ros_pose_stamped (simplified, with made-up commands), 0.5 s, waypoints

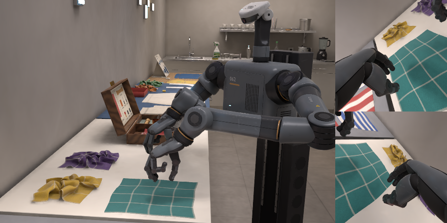R 485 -49 963, 2 2 -100, 97 -22 1, 34, tips 17 21 124, 26 72 125, 6 72 125, -13 40 67. L 585 152 958, -1 -1 -100, -80 60 0, 33, tips 17 -22 123, 26 -72 125, 6 -72 125, -13 -41 66. Base. Camera 1170 1134 1415, -51 -83 -21, -86 52 1
right_pose: {position: {x: 0.4848, y: -0.0489, z: 0.9633}, orientation: {x: -0.782, y: -0.623, z: -0.014, w: 0.001}}
right_gripper: {position: 0.0343}
right_thumb: {thumb_x: 0.0168, thumb_y: 0.0214, thumb_z: 0.1239}
right_index: {index_x: 0.0258, index_y: 0.0722, index_z: 0.1248}
right_middle: {middle_x: 0.0056, middle_y: 0.0722, middle_z: 0.1250}
right_ring: {ring_x: -0.0131, ring_y: 0.0399, ring_z: 0.0669}
left_pose: {position: {x: 0.5850, y: 0.1524, z: 0.9583}, orientation: {x: 0.446, y: -0.895, z: 0.002, w: 0.008}}
left_gripper: {position: 0.0333}
left_thumb: {thumb_x: 0.0166, thumb_y: -0.0219, thumb_z: 0.1233}
left_index: {index_x: 0.0258, index_y: -0.0718, index_z: 0.1246}
left_middle: {middle_x: 0.0056, middle_y: -0.0717, middle_z: 0.1245}
left_ring: {ring_x: -0.0131, ring_y: -0.0405, ring_z: 0.0664}
base: {forward: 0.0000, left: 0.0000, turn_left: 0.000}

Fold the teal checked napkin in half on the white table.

right_pose: {position: {x: 0.4801, y: -0.0260, z: 0.9090}, orientation: {x: -0.890, y: -0.456, z: -0.010, w: 0.003}}
right_thumb: {thumb_x: 0.0167, thumb_y: 0.0209, thumb_z: 0.1239}
right_index: {index_x: 0.0259, index_y: 0.0721, index_z: 0.1248}
right_middle: {middle_x: 0.0056, middle_y: 0.0722, middle_z: 0.1251}
right_ring: {ring_x: -0.0133, ring_y: 0.0398, ring_z: 0.0663}
left_pose: {position: {x: 0.6246, y: 0.1591, z: 0.9100}, orientation: {x: 0.450, y: -0.893, z: 0.006, w: 0.006}}
left_gripper: {position: 0.0335}
left_thumb: {thumb_x: 0.0167, thumb_y: -0.0218, thumb_z: 0.1233}
left_index: {index_x: 0.0259, index_y: -0.0719, index_z: 0.1246}
left_middle: {middle_x: 0.0056, middle_y: -0.0718, middle_z: 0.1246}
left_ring: {ring_x: -0.0135, ring_y: -0.0406, ring_z: 0.0659}
